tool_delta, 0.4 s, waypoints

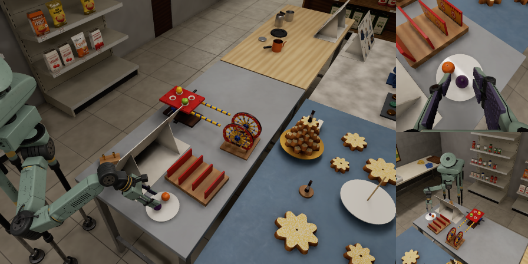R -189 1048 665, 59 80 10, 17 0 -99, 46. Base. Camera 1140, 0 70 71, 100 0 0

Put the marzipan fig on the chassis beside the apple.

R467501545500500500500 B500500500
